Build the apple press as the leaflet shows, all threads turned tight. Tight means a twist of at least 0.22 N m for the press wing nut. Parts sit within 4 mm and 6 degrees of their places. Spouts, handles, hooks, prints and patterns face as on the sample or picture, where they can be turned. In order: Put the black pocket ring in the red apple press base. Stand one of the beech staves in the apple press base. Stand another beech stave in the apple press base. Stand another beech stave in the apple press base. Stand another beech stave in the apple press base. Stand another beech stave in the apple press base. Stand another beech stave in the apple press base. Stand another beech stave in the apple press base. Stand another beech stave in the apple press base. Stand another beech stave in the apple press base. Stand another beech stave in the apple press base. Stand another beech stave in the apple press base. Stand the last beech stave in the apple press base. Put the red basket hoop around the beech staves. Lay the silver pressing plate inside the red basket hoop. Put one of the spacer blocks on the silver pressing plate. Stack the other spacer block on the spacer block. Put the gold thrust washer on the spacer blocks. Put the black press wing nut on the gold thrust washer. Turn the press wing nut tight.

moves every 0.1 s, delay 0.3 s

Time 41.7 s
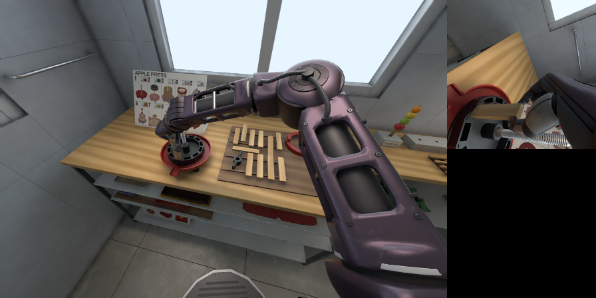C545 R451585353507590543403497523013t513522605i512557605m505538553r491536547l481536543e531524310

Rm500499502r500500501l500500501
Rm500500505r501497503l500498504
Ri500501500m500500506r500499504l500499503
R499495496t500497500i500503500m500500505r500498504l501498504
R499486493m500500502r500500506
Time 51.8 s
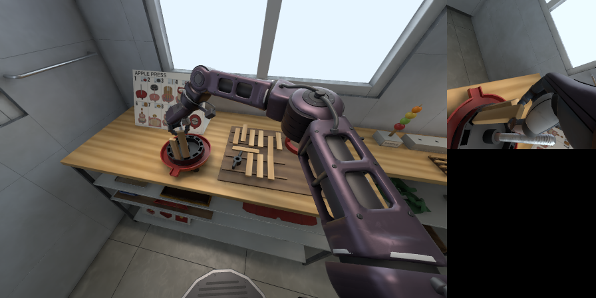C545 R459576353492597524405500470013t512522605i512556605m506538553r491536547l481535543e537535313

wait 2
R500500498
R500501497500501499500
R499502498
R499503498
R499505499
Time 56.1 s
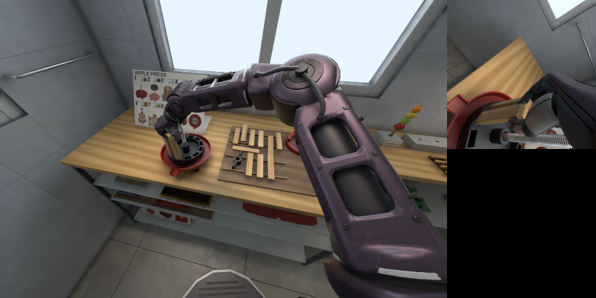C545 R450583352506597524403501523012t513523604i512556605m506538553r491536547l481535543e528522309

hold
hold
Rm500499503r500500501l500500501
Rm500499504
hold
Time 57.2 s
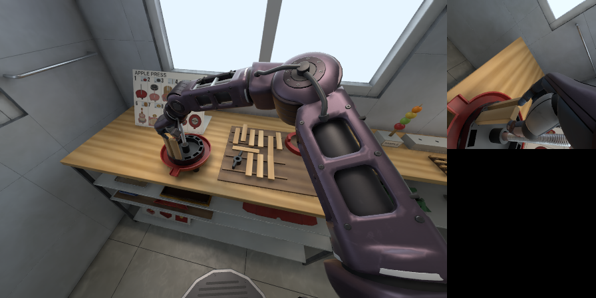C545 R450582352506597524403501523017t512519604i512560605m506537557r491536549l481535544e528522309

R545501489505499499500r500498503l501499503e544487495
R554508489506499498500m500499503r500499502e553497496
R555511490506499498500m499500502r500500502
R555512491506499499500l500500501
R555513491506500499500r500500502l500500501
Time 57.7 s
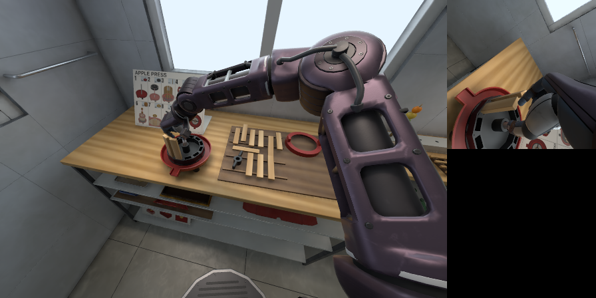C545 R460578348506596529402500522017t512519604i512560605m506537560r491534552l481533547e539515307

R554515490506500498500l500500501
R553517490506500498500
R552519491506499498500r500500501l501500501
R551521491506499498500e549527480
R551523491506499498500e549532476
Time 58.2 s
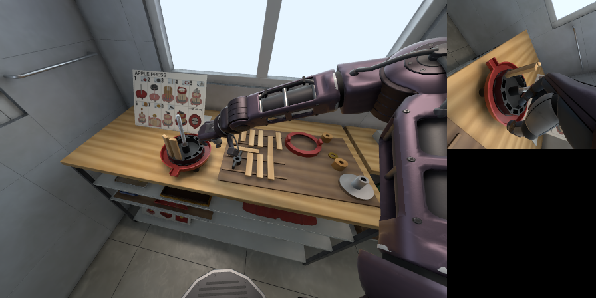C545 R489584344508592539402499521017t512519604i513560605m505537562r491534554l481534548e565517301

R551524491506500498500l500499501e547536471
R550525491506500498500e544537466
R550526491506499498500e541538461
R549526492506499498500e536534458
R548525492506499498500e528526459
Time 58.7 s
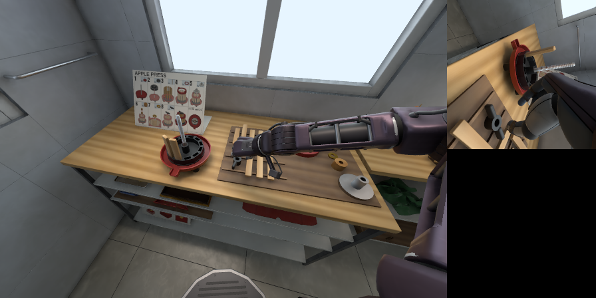C545 R515595341509587549402499520017t512519604i513560605m505537562r491534555l482533550e590531290

R544523493505500498500e522522461
R532517495504500499500
R515509497
hold
R498500500
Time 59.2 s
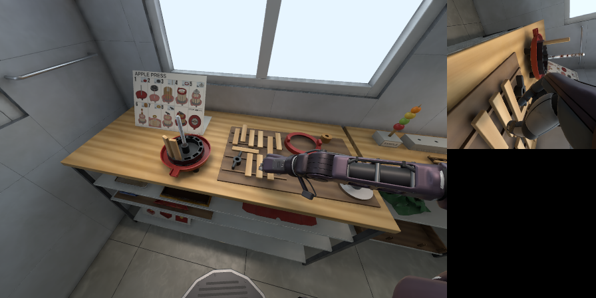C545 R540608337511581558402500518017t512519604i513560605m505537562r491534555l482533550e606547270

hold
hold
hold
hold
R498499501
hold
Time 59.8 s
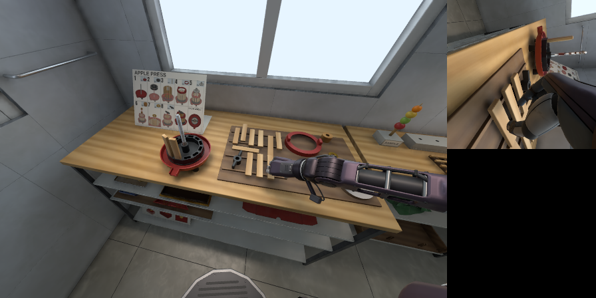C545 R544610336511580559402500518017t512519604i513560605m505537562r491534555l482533550e608548267

hold
hold
R499509499t500498500i500502500
R499518499
R499521499
R499518499
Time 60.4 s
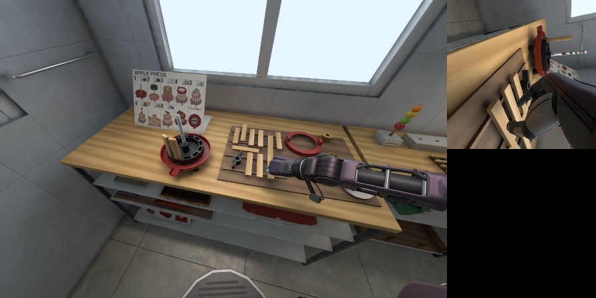C545 R544610337511580559402500519017t512519604i513560605m505537562r491534555l482533550e608548267

R499516499
R499514499
R499509500
hold
hold
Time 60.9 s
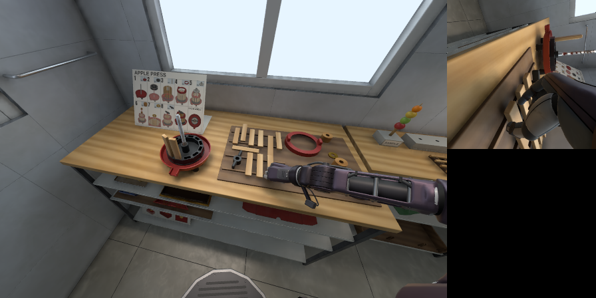C545 R544618336511580559402500518020t512517604i513562606m505537562r491534555l482533550e607553269

R499499499
hold
Rt500505500i500494500
hold
Rt500505500i500494500
Rt500504500i500494500
Rt500502499i500496499
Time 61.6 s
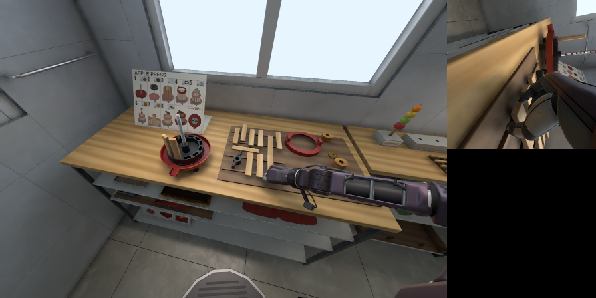C545 R544621336511580559402500518019t512518604i513561606m505537562r491534555l482533550e607554269

Rt500503499i500496499m500500499r500500499l501500499
R499495500m500500498r500500498l501500498
R499487502m500500497
R500478504r500500498
R501473506
R501470509
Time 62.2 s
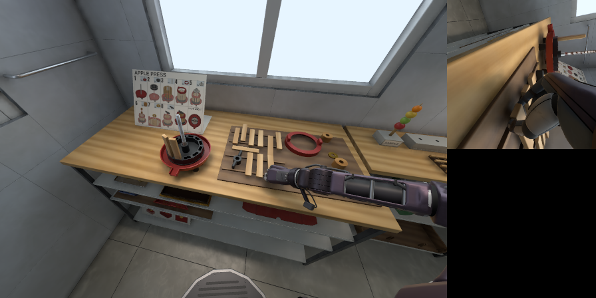C545 R544620336511580559402500519013t512521604i513556606m505537561r491534555l482533549e607554269

R501469512e500488499
R502469516r500500499l500501499e499490501
R503471519e497488505
R503474522e494485510
R503478525
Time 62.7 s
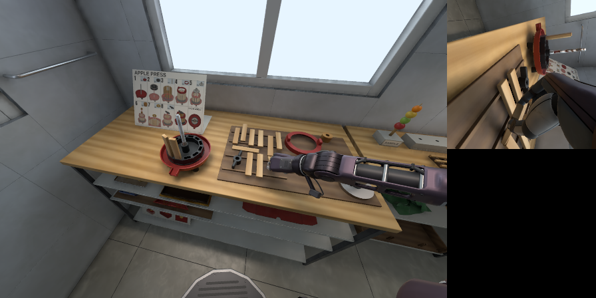C545 R545607340511580560402500518013t512521604i513556606m505537559r491534553l482533548e607547269

R503477523
R502472517
R501468509
R500465503
R499472500
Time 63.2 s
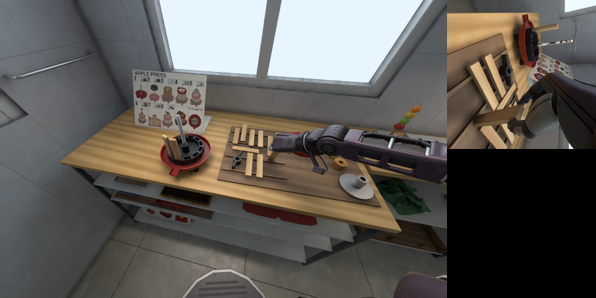C545 R547595352511580559402500518013t512521604i513556606m505537559r491534552l482534547e605541273

R499485499
hold
hold
hold
R481499497499498500500t501505499i501495499
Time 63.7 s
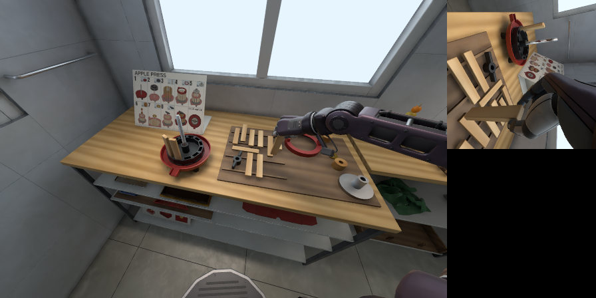C545 R548581354511580559402500518013t512521604i513556606m505537559r491534552l482534547e604538273

R463497495498494500500t501509498i501492498m500500498r500501498l500500499e488488517
R449495494497491499500r500500498l500500498
R445495494496490499500t500510498i501491497m500500497r500500498
R443495493496490500500r500500498l501501498
R444496493496490500500i501491498m500500498r500501498e472486528
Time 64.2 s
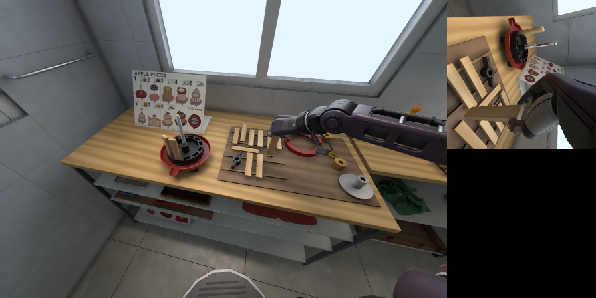C545 R541581353509580559401500515013t513521604i513556606m505537559r491534552l482534547e602536276

R444495493496490500500m500500498r500501498l500501498e469487528
R443495493496490500500e466489528
R443495493496490501500t501509498m500501498r500501498e465494527
R444495493497490501500e463495525
R444495493497490500500e461497524
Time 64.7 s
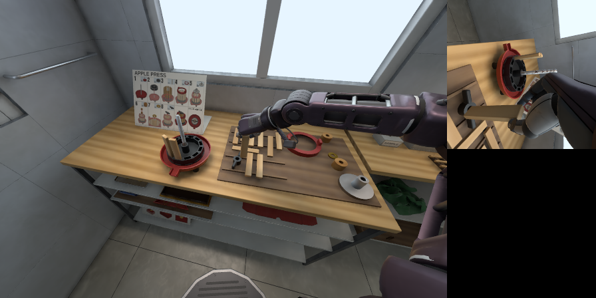C545 R513579350500584554400502498012t512522604i512556605m505537555r492535549l482535544e588528291

R443495493497490500500e458499523
R444495493496490500500e457502521
R445495494497490500500e457505518
R450497500497492500500e458509516
R457499507498493501500e461514514
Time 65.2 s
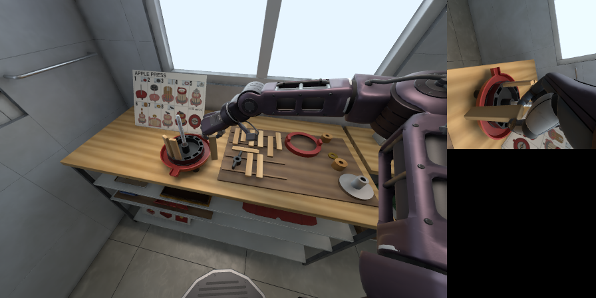C545 R484577347491588547402501480013t512522604i512556605m505538553r492536547l482535543e568526304

R472501515e470513510
R484503519
R494502514500500500500
hold
R499499500
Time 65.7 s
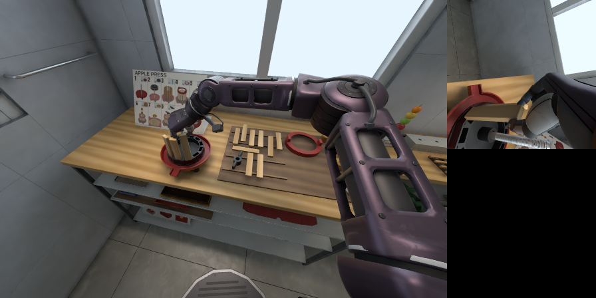C545 R461576348485590541406499467013t512522604i512556605m505538553r492536547l482535543e548530311

hold
hold
R500500499
R500500498499500500500
R500500498
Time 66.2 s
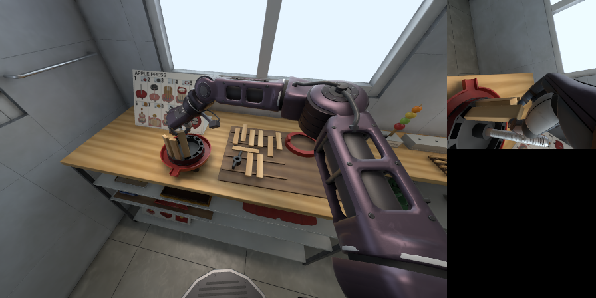C545 R460576352485590541406499467013t512522604i512556605m505538553r492536547l482535543e545532312

R500502499
R499503499
R499505499
R499505499
R499505499
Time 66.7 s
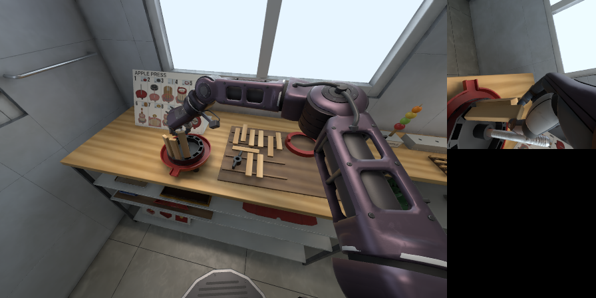C545 R460577352485591540406499467013t512522604i512556605m505538553r492536547l482535543e545533312

R499506499
R499499499
hold
hold
hold
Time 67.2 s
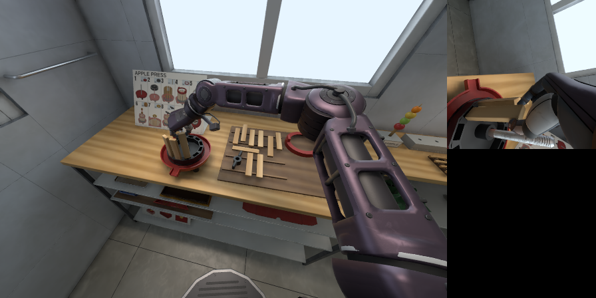C545 R460579352485590540406499467013t512522604i512556605m505538553r492536547l482535543e545534313

hold
hold
R500495499
R500491499
R499492499
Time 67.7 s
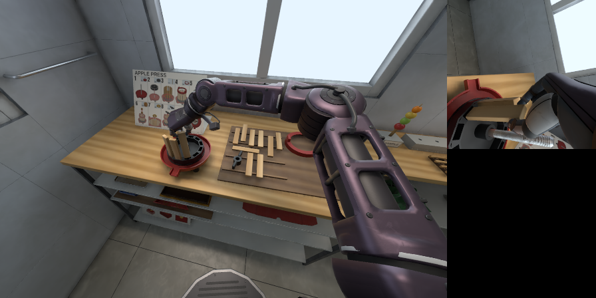C545 R460578352485590540406499467013t512522604i512556605m505538553r492536547l482535543e545534313

hold
hold
hold
hold
hold
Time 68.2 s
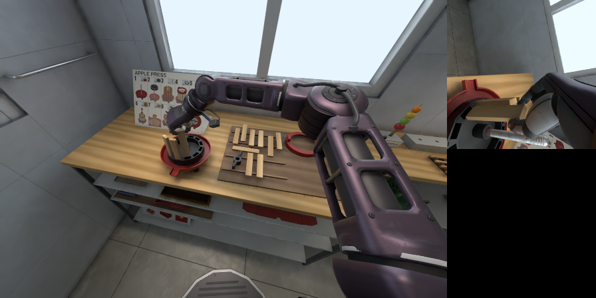C545 R460576352485590540406499467013t512522604i512556605m505538553r492536547l482535543e545533312

R500499498
hold
hold
R499500498
hold
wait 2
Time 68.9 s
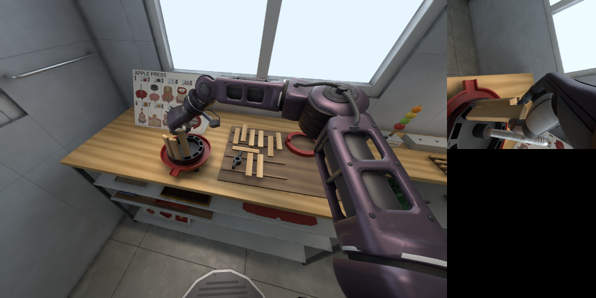C545 R460576352485590540406499467013t512522604i512556605m505538553r492536547l482535543e545533312

R499501499
R499504499499500500500
R499505499
R499504499
R499504499
R499505498
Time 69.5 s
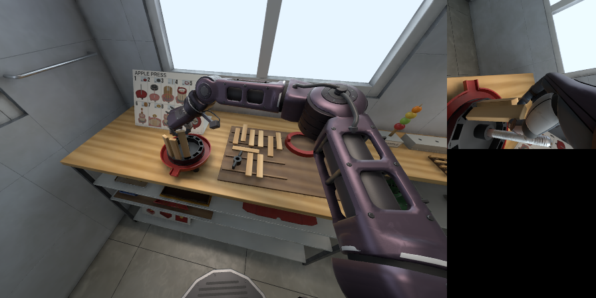C545 R460577352485591539406498467013t512522604i512556605m505538553r492536547l482535543e545533312

R499506498
R499506499
R499505499
R499505499
R499505498
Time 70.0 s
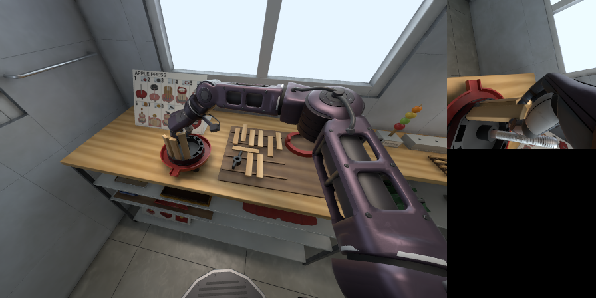C545 R460580352485591539406498467013t512522604i512556605m505538553r492536547l482535543e545535313

R499506499
R500504499
hold
hold
hold
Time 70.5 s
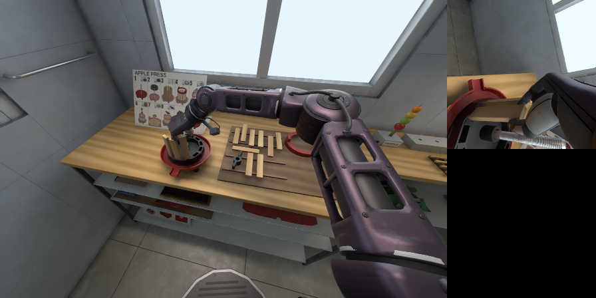C545 R460583352485591539406498467013t512522604i512556605m505538553r492536547l482535543e545537313

R495499498500506500500
R490500497500513500500e490479497
R487500496500517500500
R487499496500517500500
R487499497500517500500
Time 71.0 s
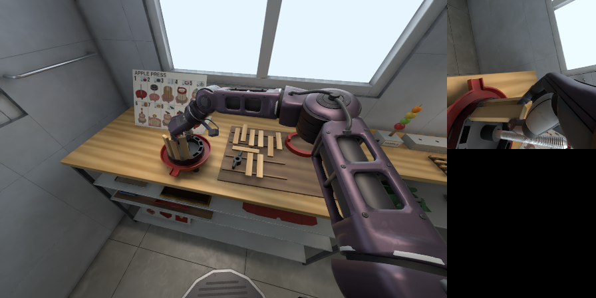C545 R459583352487591539404498472013t512522604i512556605m505538553r492536547l482535543e545536313

R487499499500518500500
R487499499500518500500e475480492
R487499500500518500500e479489494
R488499501500517500500e481497497
R489499501500516500500e483500498
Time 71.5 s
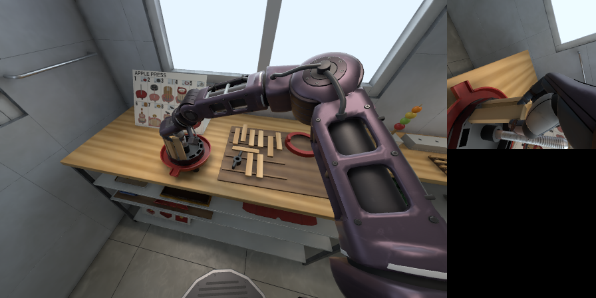C545 R453583351500591541400499503013t511522604i513556605m505538553r492536547l482535543e535522309

R492499500501511500500e490501499
hold
R501499498500498500500
R503499498500495500500e510507504
R503499498500496500500e509506503
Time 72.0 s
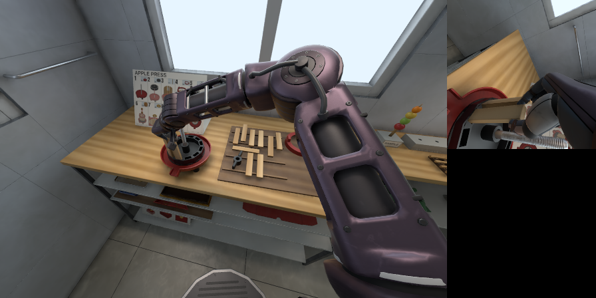C545 R449583352510591541404499527013t511522604i513556605m505538553r492536547l482535543e527520308

Re504502501
hold
hold
hold
Rt501505499i501495499
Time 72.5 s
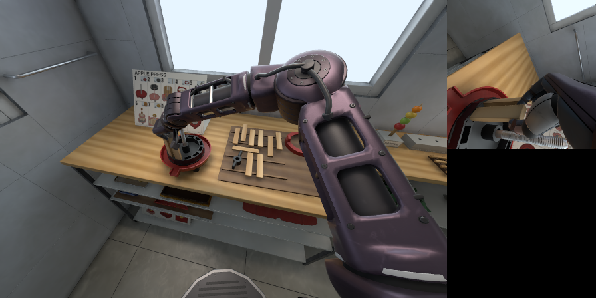C545 R450583352508591541402499522013t512522604i512556605m505538553r492536547l482535543e529521309

R500498499t501500500i500499500
Rt500498500i500502500
R500497499t500497500i500503500
Ri500503500
hold
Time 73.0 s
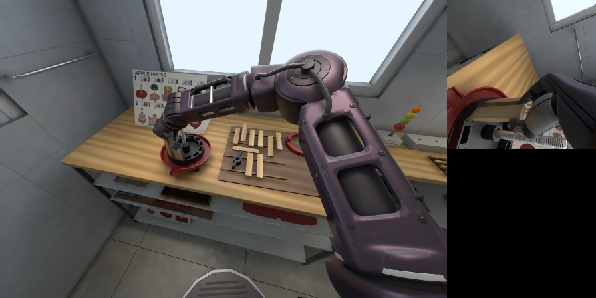C545 R450583352508591541402499522014t512521604i513556606m505538553r492536547l482535543e529521309

Ri500502500m500499504r500500502l500500502
hold
Rr500500502
R499495497m500500501
R499487494r500499501l500499501
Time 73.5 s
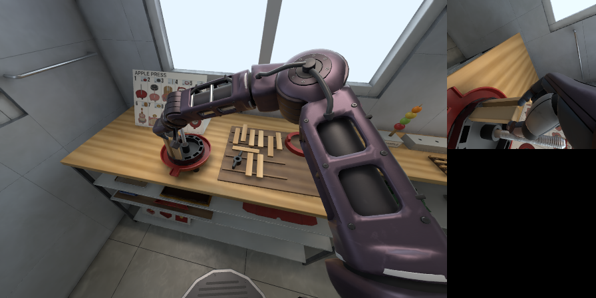C545 R450582352508591541403499522018t512518604i512560606m505537555r492536548l482535544e529521309

R507481491m500500502r500498503l500500501
R521481490501499500500i500499500m500499503l500500501
R535489491503499500500m500500504r500499504l501498503e534484493
R545502492503499499500m500500503r500500503l501498503e540489493
R549513492503500498500r500500502l500500502
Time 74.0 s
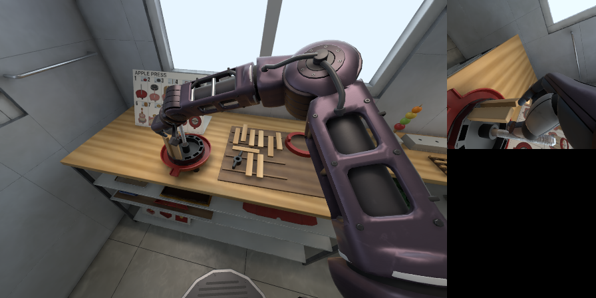C545 R452577349508591541402499522018t512518604i513561606m505537558r492534551l481534546e531518308

R549519492503500499500m500500502r500500502l500500501
R547521492503499499500l500500501
R548523492503499499500
R547523493503500498500
R547524493503500498500
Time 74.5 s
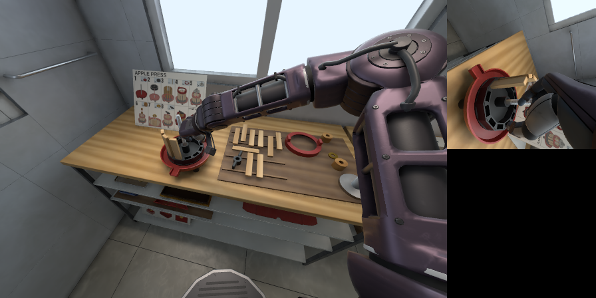C545 R475581346508588547402498521018t512518604i513560606m505536562r492534555l482533549e551515305

R545524493504500498500e541521487
R546524492504499499500e543521482
R546524492503499499500
R546523493503500499500
R546524493503500498500e540528472
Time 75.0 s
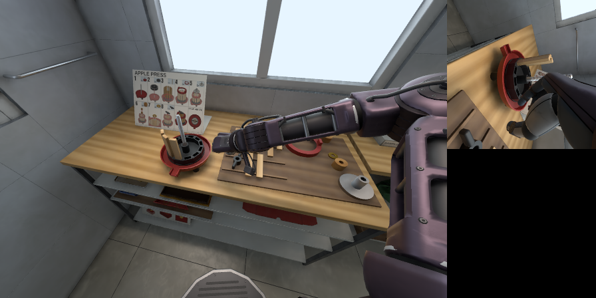C545 R499593343510585552402499520018t512518604i513560606m505536562r492534555l482533549e574525301

R546524493503499498500e538531468
R544523493503499499500e535529465
R540520494503500499500e529524466
R530515495503500499500e519517474
Re509508487
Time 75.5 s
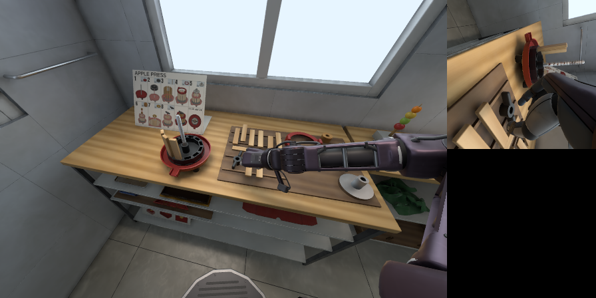C545 R523605340510581557402500518018t512518604i513560606m505536562r492534555l482533549e594539288

R502502499
hold
hold
hold
hold
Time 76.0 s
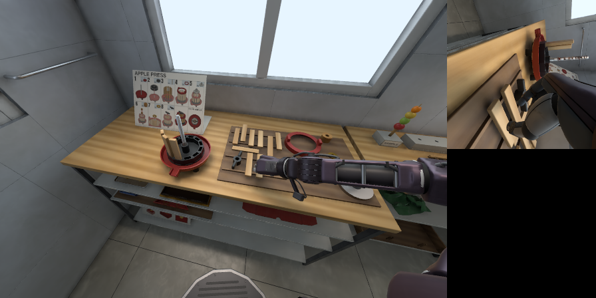C545 R533610338511579560402500518018t512518604i513560606m505536562r492534555l482533549e603546277

R499499501
hold
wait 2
R498509500500501500500t500498500i500502500
R498519499
R498521499500501500500
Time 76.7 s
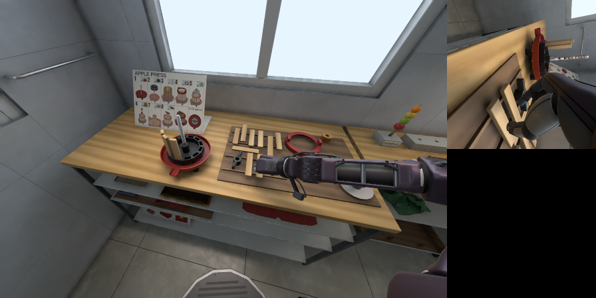C545 R533610339511580560402500518018t512518604i513560606m505536562r492534555l482533549e602546278

R499518500500501500500
R499516500
R499514499
R499509499
R499503499
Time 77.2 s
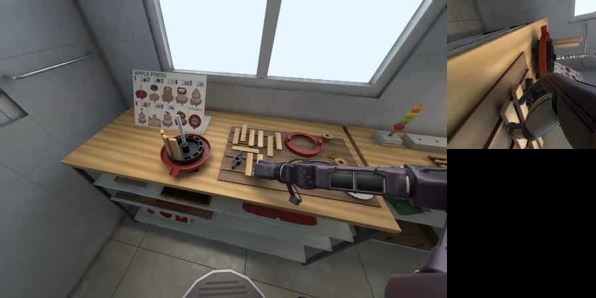C545 R533617339512580559402500520020t512517604i513562606m505536562r492534555l482533549e602552279

hold
hold
Rt501505500i500493499
hold
Ri500494500
Rt500504500i500496500
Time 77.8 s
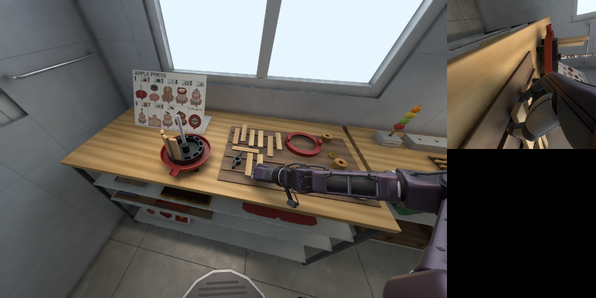C545 R533621339512580559402500520020t512516604i513562606m505536562r492534555l482533549e601555279

Rt500502500i500498500
Rm500500498r500500498l500500499
R499495500t500505499i500495499
R500487501m500500498r500500498l501500498
R500478503500499500500m500500498r500500498
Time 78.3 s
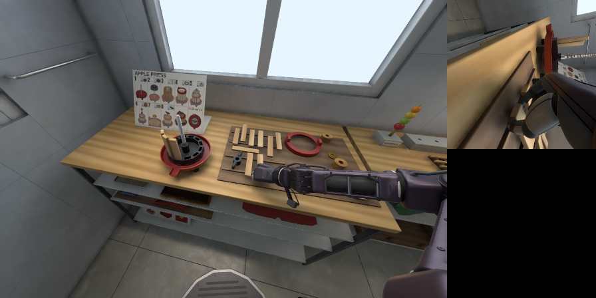C545 R533621339512580559402500520014t513521605i513557606m505536562r492534555l482533549e601555279

R500472505i501496499
R501469509
R502469513e501481498
R502470516e500485499
R503471519e498486501
